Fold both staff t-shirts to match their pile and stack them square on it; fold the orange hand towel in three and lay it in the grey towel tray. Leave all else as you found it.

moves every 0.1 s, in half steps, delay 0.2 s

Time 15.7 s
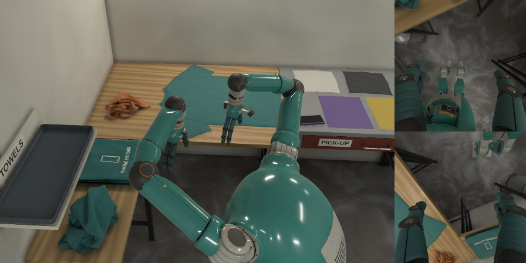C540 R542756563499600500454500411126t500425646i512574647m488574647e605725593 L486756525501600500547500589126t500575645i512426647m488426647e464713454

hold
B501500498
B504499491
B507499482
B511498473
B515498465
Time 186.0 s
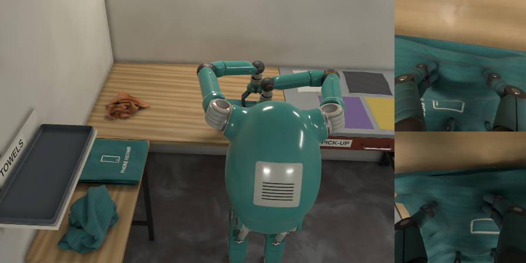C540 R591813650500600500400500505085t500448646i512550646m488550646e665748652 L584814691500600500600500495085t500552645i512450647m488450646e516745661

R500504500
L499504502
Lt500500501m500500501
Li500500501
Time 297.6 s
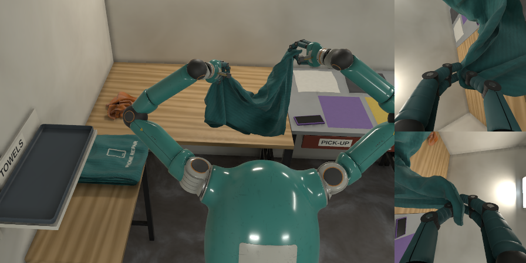C540 R596671587456530585487405527000t500494646i512505647m488506647e679702518 L534709590548554569470584455000t500508646i512495647m488493647e447723541

R469428492497520498500e421454544 L523546487485506512500
R469434492498520499500e418456537 L523544487486504510500
R468438491499518497500e422458523 L523540487487504508500
R471446493498514499500e426462514 L522538488487504508500
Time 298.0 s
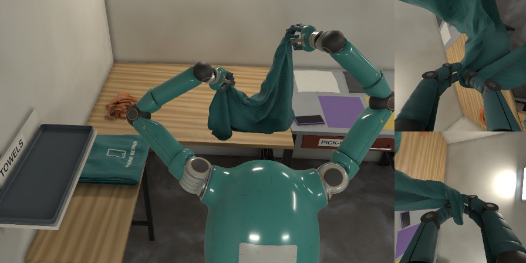C540 R590656586469533589489406531000t500494646i512505647m488506647e662692528 L539719587545565561461576448000t500508646i512495647m488493647e450723545

R474452492498512499500e434468509 L522532488490504508500
R483472496e458480506 L514520493
L505506496497502501500
R502500501 L500500500
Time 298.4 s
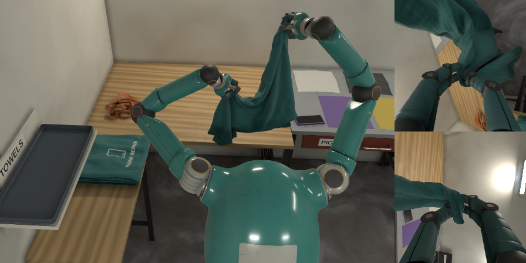C540 R586648584475535590491406533000t500494646i512505647m488506647e649685530 L542725585544570556457571445000t500507646i512495647m488493647e453723548

L499498502500500500500
hold
R498500499500502500500 L500500500
hold
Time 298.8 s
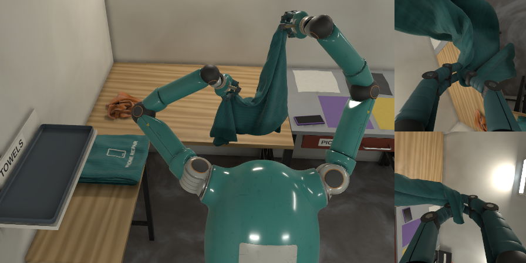C540 R586648584475534591491406533000t500494646i512505647m488506647e649686530 L542725585544571556457571444000t500507646i512495647m488493647e453724548

hold
hold
hold
L502504501499500502500
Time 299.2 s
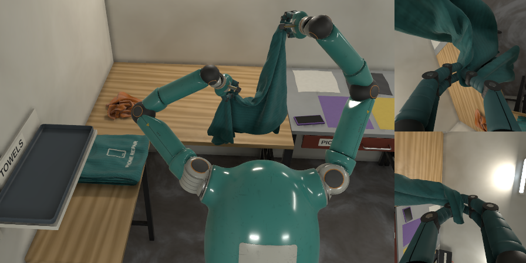C540 R586648584476534591491406533000t500494646i512505647m488506647e648685530 L542725585544571556457571444000t500507646i512495647m488493647e453724548

L503508502495500504500t500484490i500511493m500511493
L508510503494500506500t500509499i500488499m500489499
L508512503494500506500t500526500i500474500m500477500
L507514504493500507500t500527501i500474500m500470500
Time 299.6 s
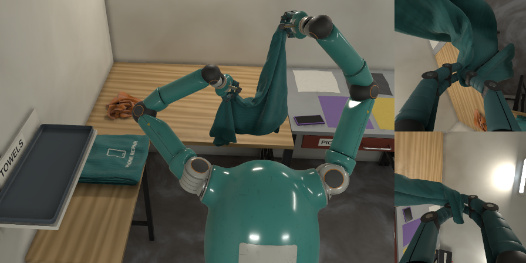C540 R586648584476534591491406533000t500494646i512505647m488506647e648685530 L543726586542573554455568442000t500508645i512493646m488492646e455723550

L507514504491500506500t500527500i500474500m500474500
L508512503494500506500t500513499i500485499m500486499
L505510503495500504500t500506500i500492500
Lm500499500
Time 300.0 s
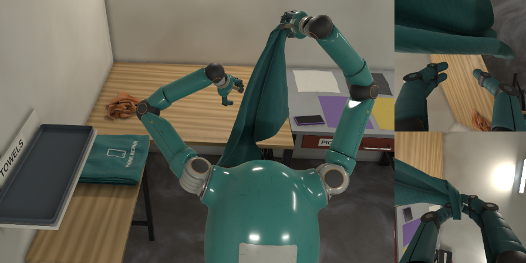C540 R586648584476535591491406533000t500494646i512505647m488506647e648685530 L545730587538578549452563439059t500539645i512463647m488462646e458723552

hold
hold
hold
hold
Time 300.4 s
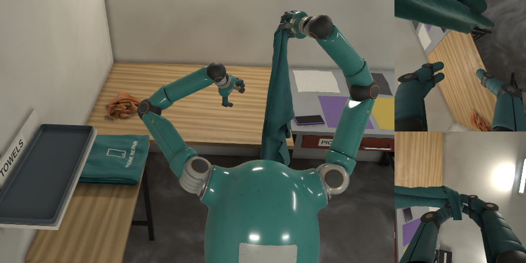C540 R586648584476534591491406533000t500494646i512505647m488506647e648685530 L545730587538579549452562438060t500539646i512462647m488462646e459723552

L488490490503502499500
L474480478505504496500
R494498501 L465476470506506494500
R491500503 L462478467506506494500
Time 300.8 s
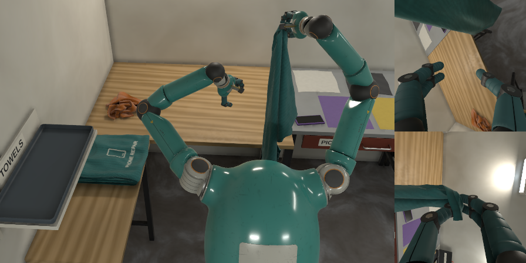C540 R586648584476534591491406533000t500494646i512505647m488506647e648685530 L541727584541577550452564441060t500539646i512462647m488462646e456723550

R488500504500498500500 L459484464506506494500
R487500506 L460490462509508494500
R481498507 L460498462511510491500
R476498511 L460506462510512488500
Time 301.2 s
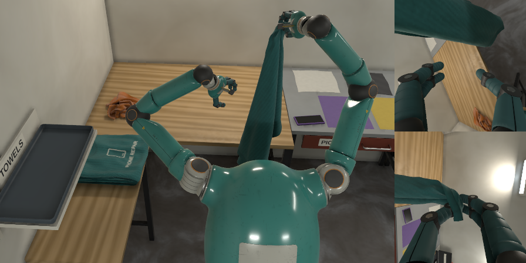C540 R584648585475535590491406533000t500494646i512505647m488506647e647685531 L534724577546572552452569446060t500539646i512462647m488462646e446724541

R468496515 L464518464510514488500
R465496520 L470528466510514488500
R465498520 L477532470509514489500
R468496520503500499500 L485530476507512493500e483432326
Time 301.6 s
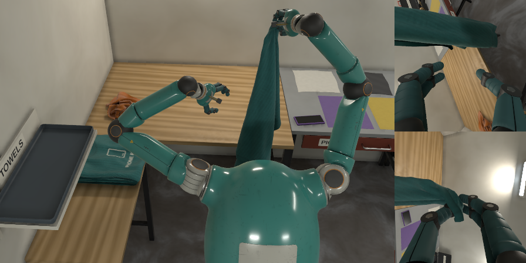C540 R577648589475535590491406534000t500494646i512505647m488506647e641684532 L526728569557563553454578457060t500539646i512462647m488462646e431727518

R470496516 L487528480507508493500e506444360
R470498521 L485532483508508491500e508474390
R462496525 L482538483508508491500
R471496519 L487530487504506493500
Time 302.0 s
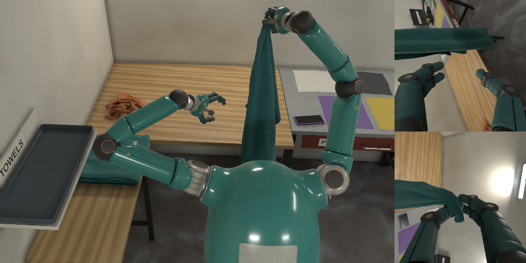C540 R571647593475534591491406533000t500494646i512505647m488506647e634683533 L524734564564556552456583465060t500539646i512462647m488462646e430716486

L494512494502504497500
hold
R503500499
R500500500 L500500500
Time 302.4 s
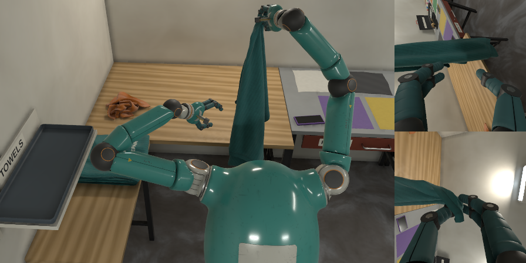C540 R567647595475534591490406533000t500494646i512505647m488506647e630683534 L522738563568553551458585468060t500539646i512462647m488462646e430716480

hold
hold
hold
hold
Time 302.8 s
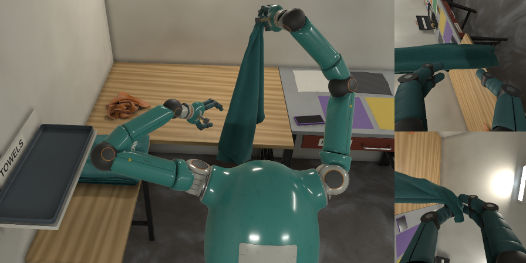C540 R567647595475534591491406533000t500494646i512505647m488506647e630683534 L522738563568553551457585468060t500539646i512462647m488462646e430716480

hold
hold
hold
hold
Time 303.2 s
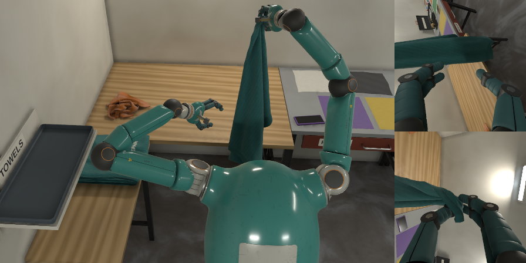C540 R567647595475534591491406533000t500494646i512505647m488506647e630683534 L522738563568553551457585468060t500539646i512462647m488462646e430716480

hold
hold
hold
hold
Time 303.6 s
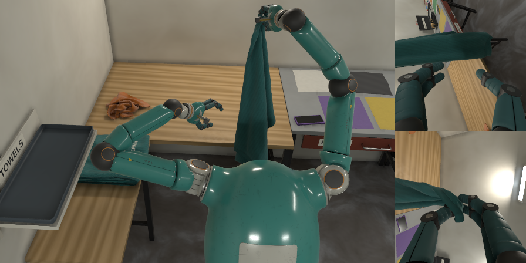C540 R567647595475534591491406533000t500494646i512505647m488506647e630683534 L522738563568553551457585468060t500539646i512462647m488462646e430716480

hold
hold
hold
hold
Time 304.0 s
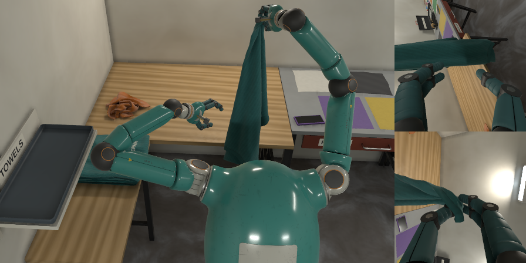C540 R567647595475534591491406533000t500494646i512505647m488506647e630683534 L522738563568553551457585468060t500539646i512462647m488462646e430716480

hold
hold
hold
hold
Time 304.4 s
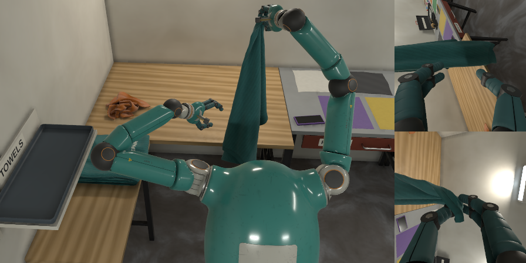C540 R567647595475534591491406533000t500494646i512505647m488506647e630683534 L522738563568553551457585468060t500539646i512462647m488462646e430716480

hold
hold
hold
hold
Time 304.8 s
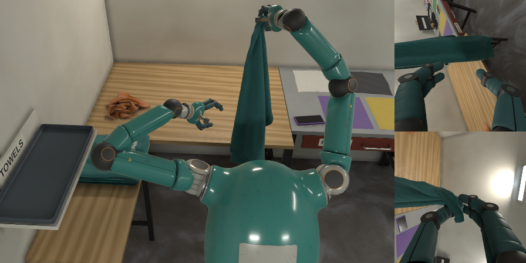C540 R567647595475534591491406533000t500494646i512505647m488506647e630683534 L522738563568553551457585468060t500539646i512462647m488462646e430716480

hold
hold
hold
hold
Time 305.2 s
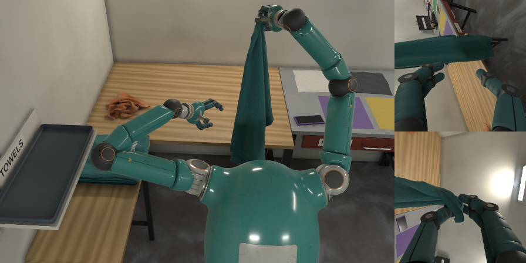C540 R567647595475534591491406533000t500494646i512505647m488506647e630683534 L522738563568553551457585468060t500539646i512462647m488462646e430716480

hold
hold
hold
hold
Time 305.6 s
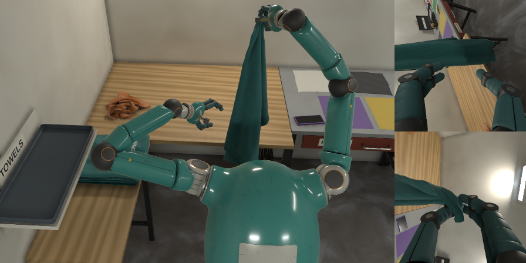C540 R567647595475534591491406533000t500494646i512505647m488506647e630683534 L522738563568553551457585468060t500539646i512462647m488462646e430716480

hold
hold
hold
hold
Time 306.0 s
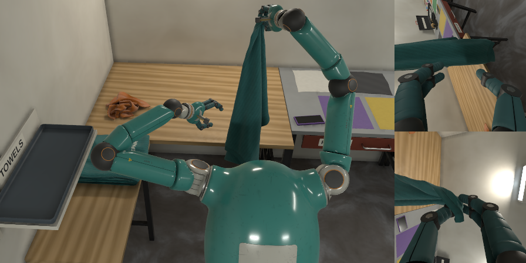C540 R567647595475534591491406533000t500494646i512505647m488506647e630683534 L522738563568553551457585468060t500539646i512462647m488462646e430716480

hold
hold
hold
hold
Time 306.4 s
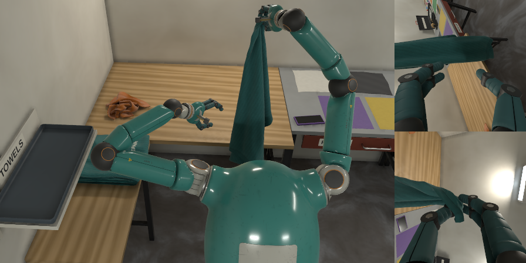C540 R567647595475534591491406533000t500494646i512505647m488506647e630683534 L522738563568553551457585468060t500539646i512462647m488462646e430716480

hold
hold
hold
hold
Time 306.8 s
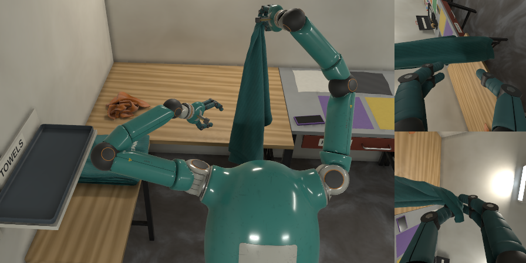C540 R567647595475534591491406533000t500494646i512505647m488506647e630683534 L522738563568553551457585468060t500539646i512462647m488462646e430716480

hold
hold
hold
hold
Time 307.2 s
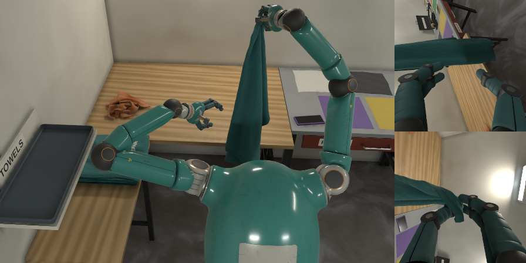C540 R567647595475534591491406533000t500494646i512505647m488506647e630683534 L522738563568553551457585468060t500539646i512462647m488462646e430716480

hold
hold
hold
hold
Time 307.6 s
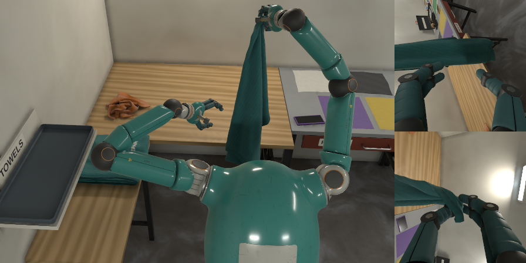C540 R567647595475534591491406533000t500494646i512505647m488506647e630683534 L522738563568553551457585468060t500539646i512462647m488462646e430716480

hold
hold
hold
hold
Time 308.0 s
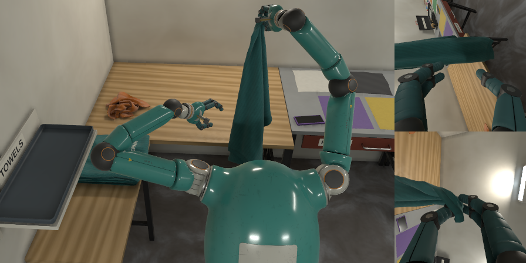C540 R567647595475534591491406533000t500494646i512505647m488506647e630683534 L522738563568553551457585468060t500539646i512462647m488462646e430716480

hold
B500498500
B498493500
B496485499
B493478498
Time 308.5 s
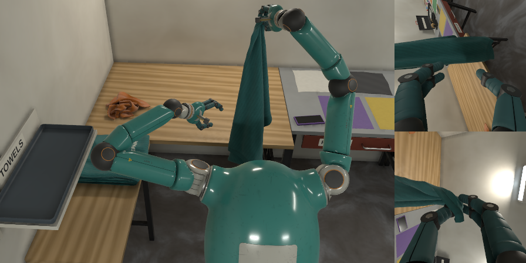C540 R567647595475534591490406533000t500494646i512505647m488506647e631683534 L523738563568553551458585468060t500539646i512462647m488462646e431716480

B492472498
B491471499
B492473499
B494478499
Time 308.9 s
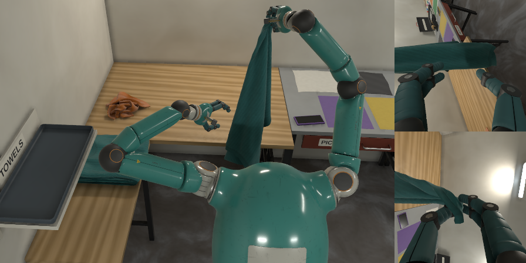C540 R579647591476534591491406533000t500494646i512505647m488506647e642683530 L535738559568553551457585469060t500539646i512462647m488462646e442716476

B496486499
hold
hold
hold
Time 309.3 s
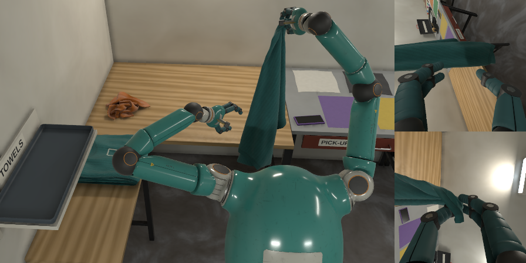C540 R587647589476534591491406533000t500494646i512505647m488506647e649683527 L542738556568553551457585469060t500539646i512462647m488462646e449716474

hold
hold
hold
hold
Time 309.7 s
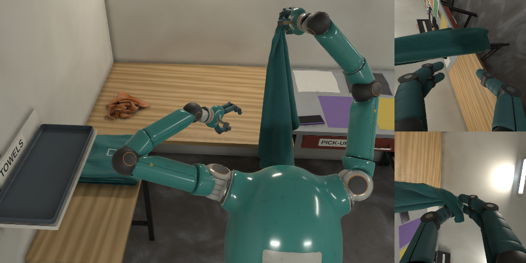C540 R585647589476534591491406533000t500494646i512505647m488506647e649683527 L541738557568553551457585469060t500539646i512462647m488462646e448716475

hold
hold
R504500498503496495500
R506500494505492489500
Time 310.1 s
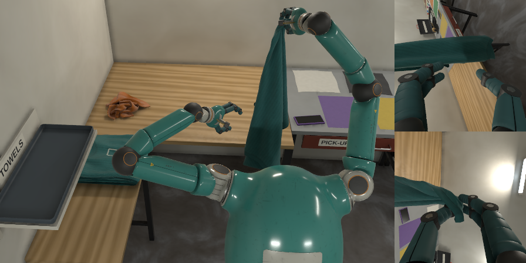C540 R586647589476534591491406533000t500494646i512505647m488506647e649683527 L541738557568553551457585469060t500539646i512462647m488462646e448716475

R507500493504488486500
R506500492505488484500
R507500493507488486500
R508500491508486484500
